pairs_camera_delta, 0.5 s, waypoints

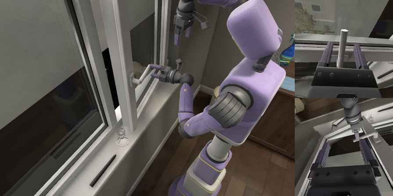R 144 -246 821, 1 66 75, -66 57 -49, 68. L 28 -136 983, -86 -31 42, 10 69 72, 47. Camera 1122, -1 -66 -75

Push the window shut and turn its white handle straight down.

R: position x=+0 y=+0 z=+0 | L: position x=-38 y=-13 z=+19 rotation rx=+0.5 ry=-2.0 rz=-0.1
